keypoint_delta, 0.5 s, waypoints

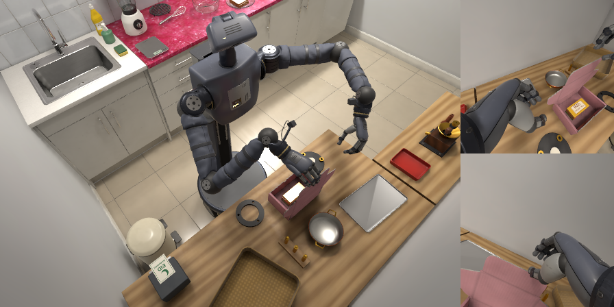R 258 907 511, 49 85 -19, 56 -47 -68, 24, tips 15 27 125, 21 66 125, 4 66 125, -12 67 122, -28 69 109. L 431 970 684, -54 82 -18, -43 -9 90, 30, tips 15 -24 124, 21 -69 125, 4 -69 125, -13 -70 122, -28 -72 110. Base. Camera 1220, -4 82 57, 100 5 0

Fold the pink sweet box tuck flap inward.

R500530499502498496497502502t500500500i500500500m500500500r500500500l500500500 L523537484470470503461477510t500500500i500500500m500500500r500500500l500500500 B500500500
